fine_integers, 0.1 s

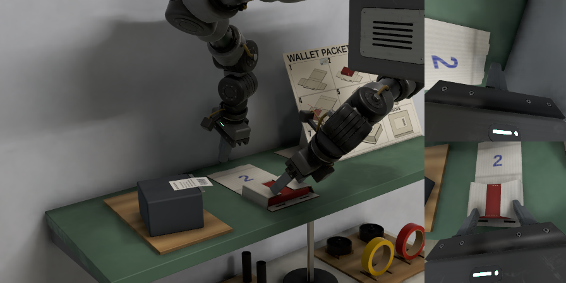R 390 77 40, 68 13 -72, 19 -98 0, 75. L 636 83 38, 38 0 -93, 93 -2 38, 0. Camera -484 818 505, 81 -51 -30, -55 -84 -5
39013,7721,4006,-28362,-2642,-11431,7461,63614,8338,3774,20281,19921,3898,0

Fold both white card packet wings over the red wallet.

39076,7574,3245,-28455,-2823,-11240,7498,63731,8401,3647,20290,19911,3901,0
